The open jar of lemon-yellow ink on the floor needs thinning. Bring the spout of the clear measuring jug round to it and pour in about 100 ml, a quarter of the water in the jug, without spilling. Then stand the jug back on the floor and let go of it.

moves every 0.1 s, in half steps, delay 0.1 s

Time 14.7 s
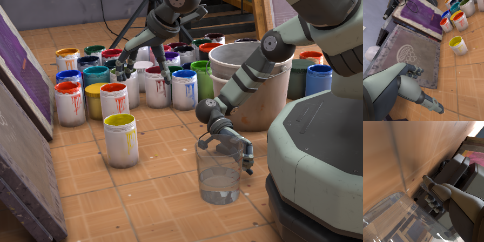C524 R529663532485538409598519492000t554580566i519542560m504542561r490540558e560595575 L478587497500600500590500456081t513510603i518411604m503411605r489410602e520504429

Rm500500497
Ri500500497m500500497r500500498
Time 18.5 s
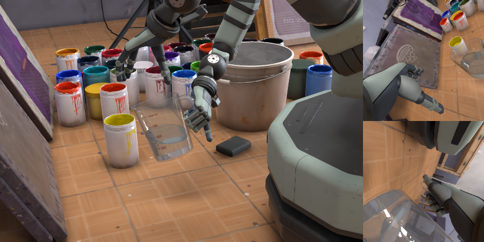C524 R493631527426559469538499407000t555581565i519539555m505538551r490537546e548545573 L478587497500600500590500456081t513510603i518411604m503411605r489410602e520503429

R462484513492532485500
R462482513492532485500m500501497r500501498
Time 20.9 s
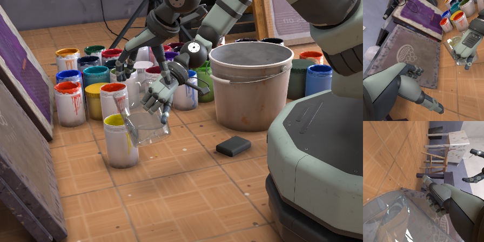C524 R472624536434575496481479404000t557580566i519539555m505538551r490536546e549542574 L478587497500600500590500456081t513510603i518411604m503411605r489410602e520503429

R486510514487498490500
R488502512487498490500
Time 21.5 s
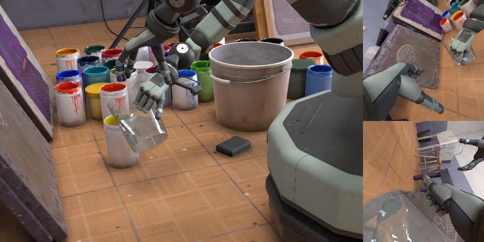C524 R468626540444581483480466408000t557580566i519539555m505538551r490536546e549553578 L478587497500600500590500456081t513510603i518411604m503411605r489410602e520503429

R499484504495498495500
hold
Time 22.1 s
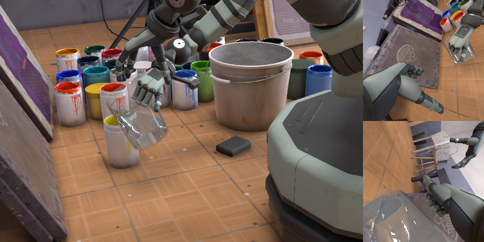C524 R468623540447582478480462410000t557580566i519539555m505538551r490536546e550554579 L478587497500600500590500456081t513510603i518411604m503411605r489410602e520503429

hold
hold
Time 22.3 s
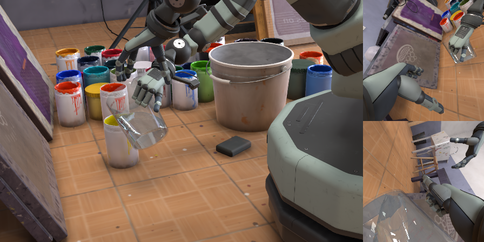C524 R468623540447582478480462410000t557580566i519539555m505538551r490536546e550554579 L478587497500600500590500456081t513510603i518411604m503411605r489410602e520503429

hold
hold
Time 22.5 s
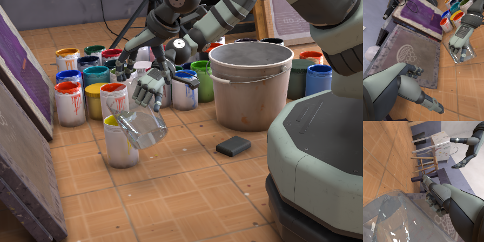C524 R468623540447582478480462410000t557580566i519539555m505538551r490536546e550554579 L478587497500600500590500456081t513510603i518411604m503411605r489410602e520503429

hold
hold
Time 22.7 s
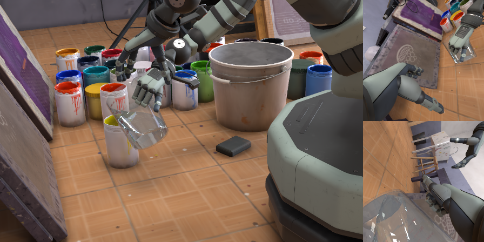C524 R468623540447582478480462410000t557580566i519539555m505538551r490536546e550554579 L478587497500600500590500456081t513510603i518411604m503411605r489410602e520503429

hold
hold
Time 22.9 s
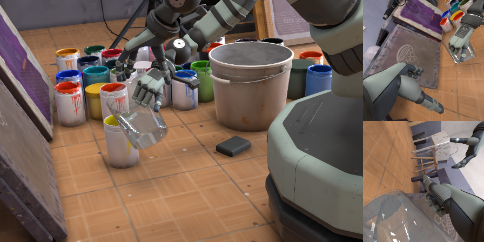C524 R468623540447582478480462410000t557580566i519539555m505538551r490536546e550554579 L478587497500600500590500456081t513510603i518411604m503411605r489410602e520503429

hold
hold
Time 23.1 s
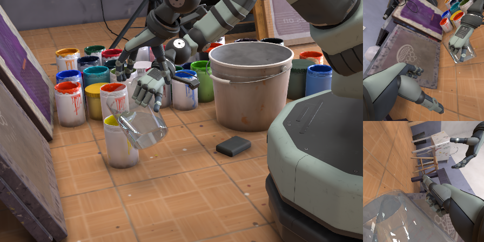C524 R468623540447582478480462410000t557580566i519539555m505538551r490536546e550554579 L478587497500600500590500456081t513510603i518411604m503411605r489410602e520503429

hold
hold
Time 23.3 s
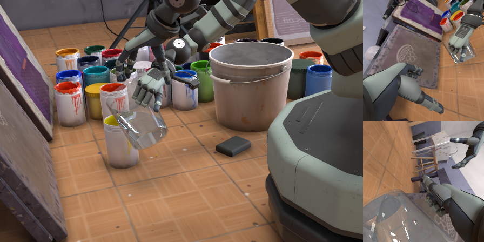C524 R468623540447582478480462410000t557580566i519539555m505538551r490536546e550554579 L478587497500600500590500456081t513510603i518411604m503411605r489410602e520503429

hold
hold
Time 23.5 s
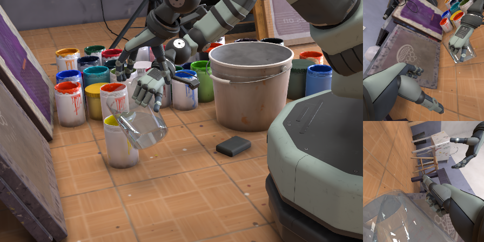C524 R468623540447582478480462410000t557580566i519539555m505538551r490536546e550554579 L478587497500600500590500456081t513510603i518411604m503411605r489410602e520503429

hold
hold
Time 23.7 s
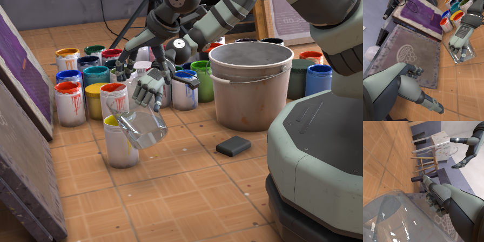C524 R468623540447582478480462410000t557580566i519539555m505538551r490536546e550554579 L478587497500600500590500456081t513510603i518411604m503411605r489410602e520503429

hold
hold
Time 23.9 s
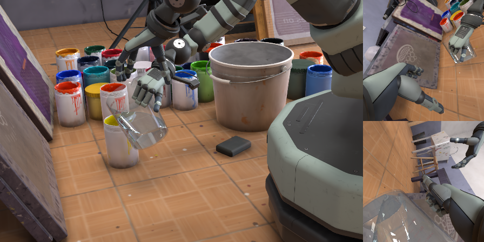C524 R468623540447582478480462410000t557580566i519539555m505538551r490536546e550554579 L478587497500600500590500456081t513510603i518411604m503411605r489410602e520503429

hold
Rm500501497r500501498
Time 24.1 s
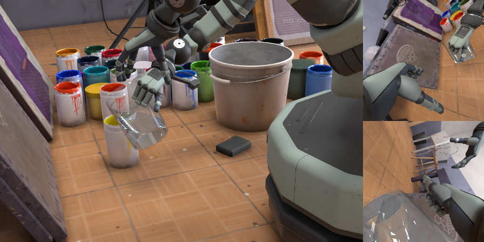C524 R468623540447582478480462410000t557580566i519539555m505538551r490536545e550554579 L478587497500600500590500456081t513510603i518411604m503411605r489410602e520503429

hold
hold
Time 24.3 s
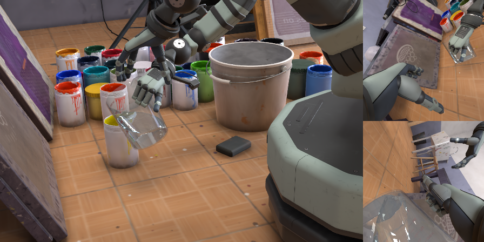C524 R468623540447582478480462410000t557580566i519539555m505538551r490536546e550554579 L478587497500600500590500456081t513510603i518411604m503411605r489410602e520503429

hold
hold
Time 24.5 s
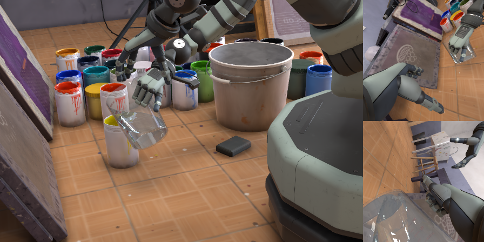C524 R468623540447582478480462410000t557580566i519539555m505538551r490536545e550554579 L478587497500600500590500456081t513510603i518411604m503411605r489410602e520503429

hold
hold
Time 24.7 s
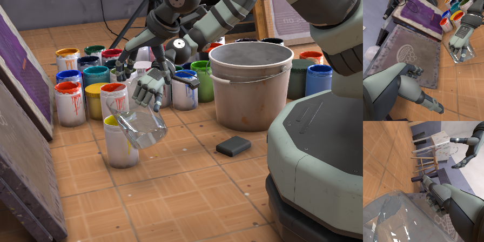C524 R468623540447582478480462410000t557580566i519539555m505538551r490536545e550554579 L478587497500600500590500456081t513510603i518411604m503411605r489410602e520503429

hold
hold
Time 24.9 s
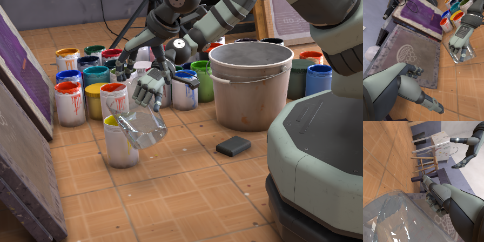C524 R468623540447582478480462410000t557580566i519538555m505538551r490536545e550554579 L478587497500600500590500456081t513510603i518411604m503411605r489410602e520503429

hold
hold
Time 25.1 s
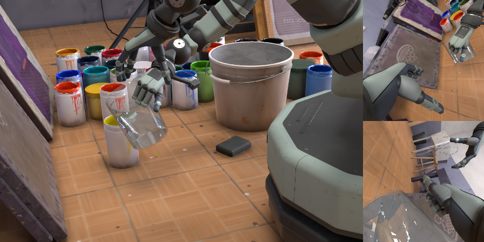C524 R468623540447582478480462410000t557580566i519538555m505538551r490536545e550554579 L478587497500600500590500456081t513510603i518411604m503411605r489410602e520503429

hold
hold
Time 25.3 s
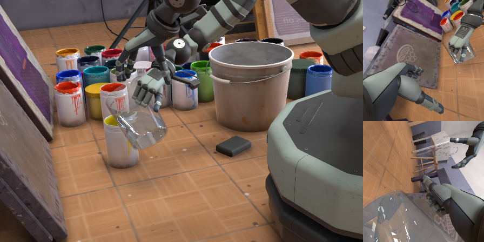C524 R468623540447582478480462410000t557580566i519538555m505538551r490536545e550554579 L478587497500600500590500456081t513510603i518411604m503411605r489410602e520503429

hold
hold
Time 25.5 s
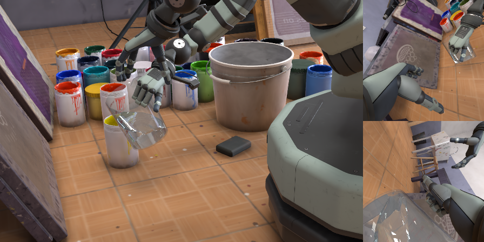C524 R468623540447582478480462410000t556580566i519538555m505538551r490536545e550554579 L478587497500600500590500456081t513510603i518411604m503411605r489410602e520503429

hold
hold
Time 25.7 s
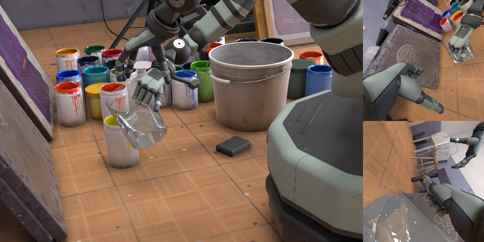C524 R468623540447582478480462410000t556580566i519538555m505538551r490536545e550554579 L478587497500600500590500456081t513510603i518411604m503411605r489410602e520503429

hold
Rr500501498
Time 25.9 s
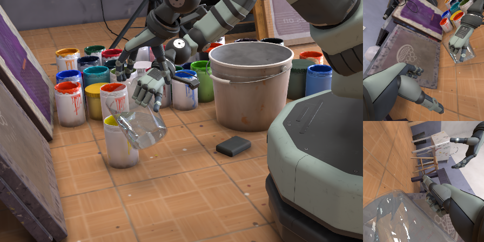C524 R468623540447582478480462410000t556580566i519538555m505538551r490536545e550554579 L478587497500600500590500456081t513510603i518411604m503411605r489410602e520503429

hold
hold
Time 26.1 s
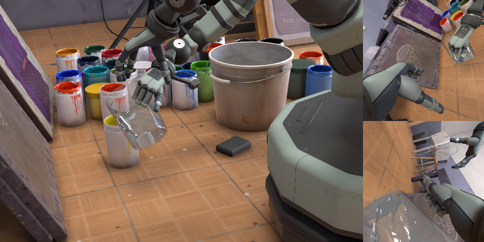C524 R468623540447582478480462410000t556580566i519538555m505538551r490536545e550554579 L478587497500600500590500456081t513510603i518411604m503411605r489410602e520503429

hold
Rm500501497
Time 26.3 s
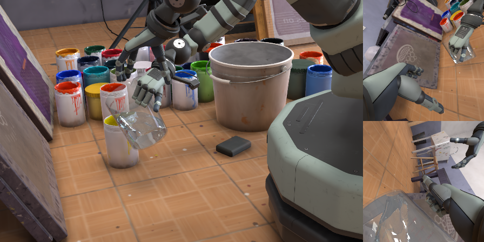C524 R468623540447582478480462410000t556580566i519538555m505538551r490536545e550554579 L478587497500600500590500456081t513510603i518411604m503411605r489410602e520503429

hold
Ri500501497
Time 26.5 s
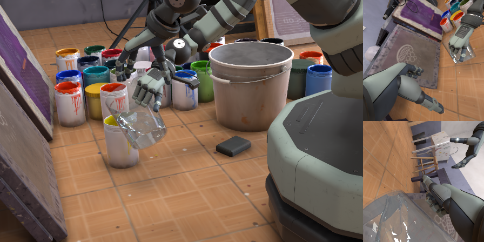C524 R468623540447582478480462410000t556580566i519538555m505538551r490536545e550554579 L478587497500600500590500456081t513510603i518411604m503411605r489410602e520503429

hold
hold
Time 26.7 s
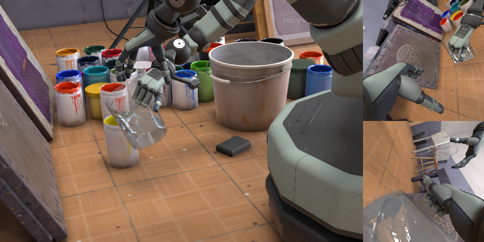C524 R468623540447582478480462410000t556580566i519538555m505537551r490536545e550554579 L478587497500600500590500456081t513510603i518411604m503411605r489410602e520503429

hold
hold
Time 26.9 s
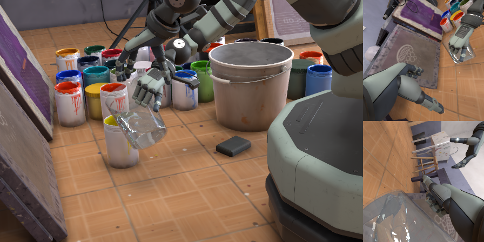C524 R468623540447582478480462410000t556580566i519538555m505537550r490536545e550554579 L478587497500600500590500456081t513510603i518411604m503411605r489410602e520503429

Rr499502497
hold
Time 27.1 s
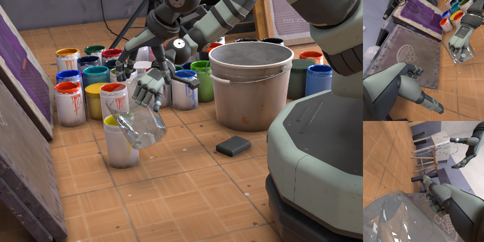C524 R468623540447582478480462410000t556580566i519538554m505537550r490535545e550554579 L478587497500600500590500456081t513510603i518411604m503411605r489410602e520503429

hold
Rm500501497
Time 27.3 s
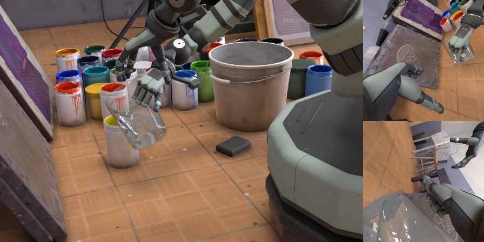C524 R468623540447582478480462410000t556580566i519538554m505537550r489536545e550554579 L478587497500600500590500456081t513510603i518411604m503411605r489410602e520503429

hold
hold
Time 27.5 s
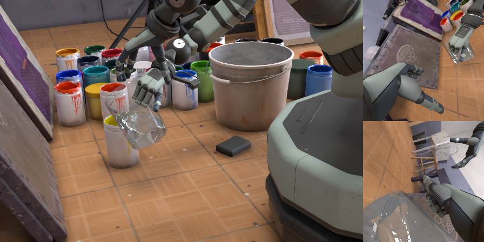C524 R468623540447582478480462410000t556580566i519538554m505537550r489536545e550554579 L478587497500600500590500456081t513510603i518411604m503411605r489410602e520503429

hold
hold
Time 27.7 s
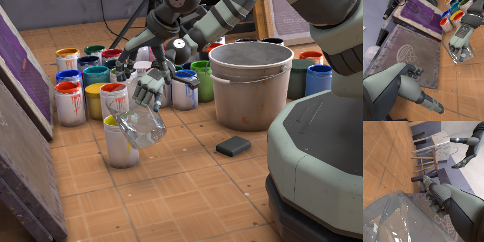C524 R468623540447582478480462410000t556580566i519538554m505537550r489535545e550554579 L478587497500600500590500456081t513510603i518411604m503411605r489410602e520503429

hold
hold
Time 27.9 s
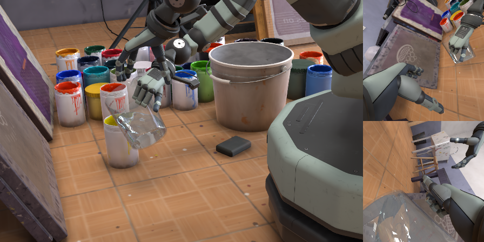C524 R468623540447582478480462410000t556580566i519538554m505537550r489535545e550554579 L478587497500600500590500456081t513510603i518411604m503411605r489410602e520503429

hold
hold
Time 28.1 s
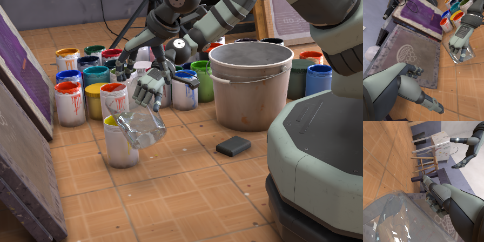C524 R468623540447582478480462410000t556580566i519538554m505537550r489536545e550554579 L478587497500600500590500456081t513510603i518411604m503411605r489410602e520503429

hold
hold
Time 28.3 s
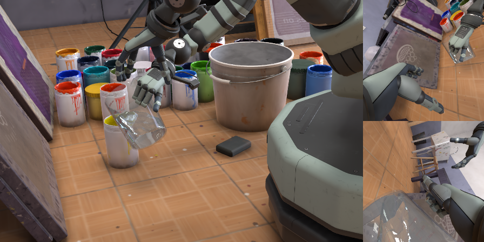C524 R468623540447582478480462410000t556580566i519538554m505537550r489535545e550554579 L478587497500600500590500456081t513510603i518411604m503411605r489410602e520503429

hold
R502492502500500498500
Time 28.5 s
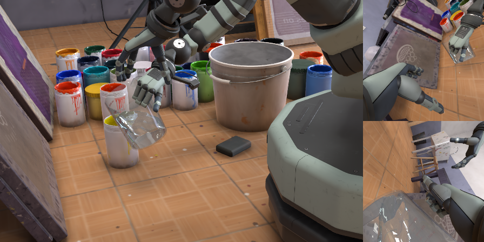C524 R468623540447582478480462410000t556580566i519538554m505537550r489535545e550554579 L478587497500600500590500456081t513510603i518411604m503411605r489410602e520503429

R499490504497500495500
R497484506493502493500
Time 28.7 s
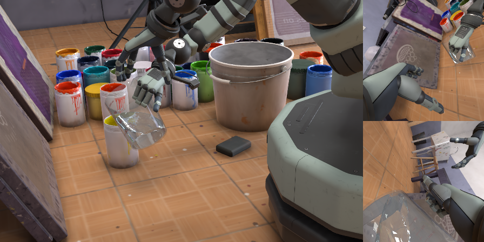C524 R468623540448582477479462410000t556580566i519538554m505537550r489535545e550554579 L478587497500600500590500456081t513510603i518411604m503411605r489410602e520503429

R499482506491502491500
R499482506491500493500
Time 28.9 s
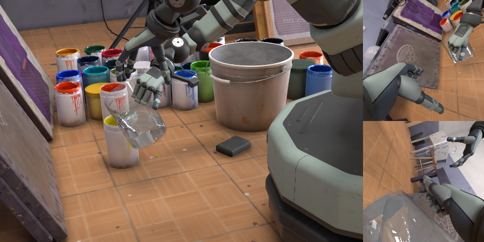C524 R468622541450583475478460411000t556580566i519538554m505537550r489535545e550555579 L478587497500600500590500456081t513510603i518411604m503411605r489410602e520503429

R499486506493500495500
R499490504497502495500
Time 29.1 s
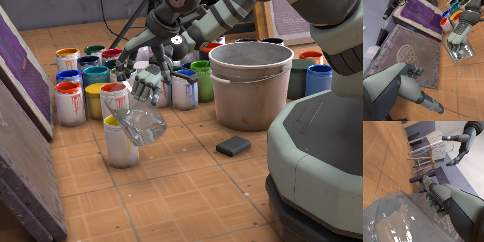C524 R468621541453583472477458413000t556580566i519538554m505537550r489535544e551556580 L478587497500600500590500456081t513510603i518411604m503411605r489410602e520503429

hold
R500492500500500500500m500501497
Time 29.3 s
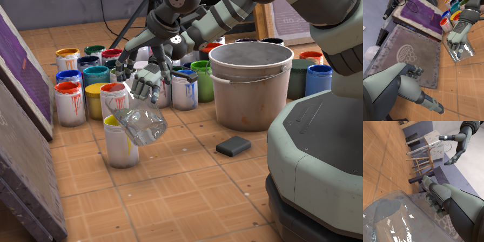C524 R468620542454584471475456414000t556580566i519538554m505537550r489535544e551557580 L478587497500600500590500456081t513510603i518411604m503411605r489410602e520503429

hold
R500494502500500500500
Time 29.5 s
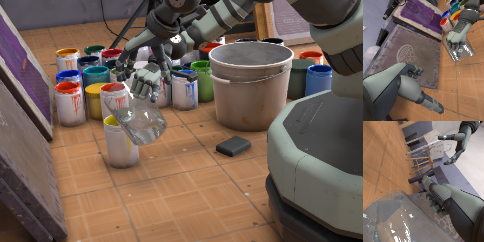C524 R467620542454584470475456414000t556580566i519538554m505537550r489535544e551557580 L478587497500600500590500456081t513510603i518411604m503411605r489410602e520503429

hold
R500492502500500498500
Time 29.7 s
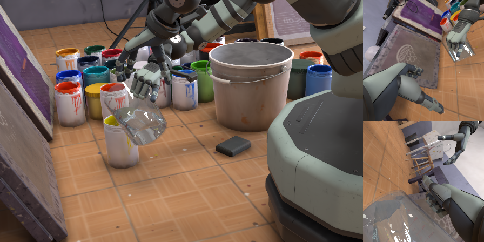C524 R467620542454584470475456414000t556580566i519538554m504537550r489535544e551557580 L478587497500600500590500456081t513510603i518411604m503411605r489410602e520503429

R502492502498500498500
hold
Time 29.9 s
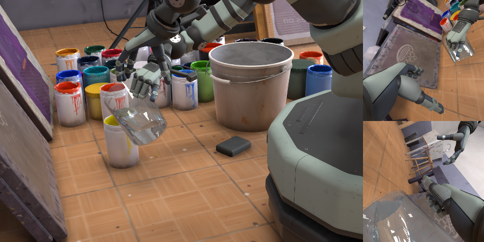C524 R467620542455584470475455414000t556580566i519538554m504537550r489535544e551557580 L478587497500600500590500456081t513510603i518411604m503411605r489410602e520503429

hold
R500492500500500500500
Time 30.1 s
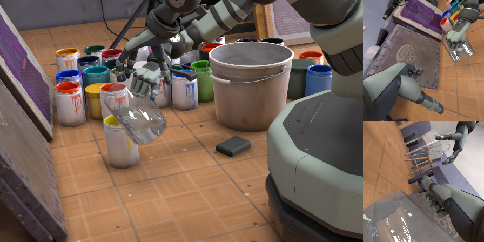C524 R467619542455584469474455415000t556580566i519538554m504537550r489535544e551557581 L478587497500600500590500456081t513510603i518411604m503411605r489410602e520503429

hold
R500492500500500500500
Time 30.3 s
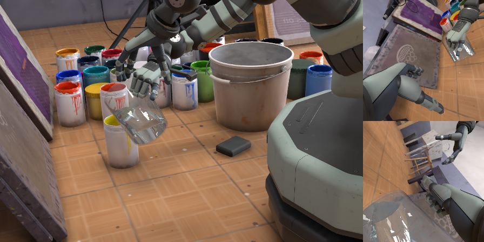C524 R467619542456584469474454415000t556580566i519538554m504537550r489535544e551558581 L478587497500600500590500456081t513510603i518411604m503411605r489410602e520503429

R500494500
R500494502500500500500
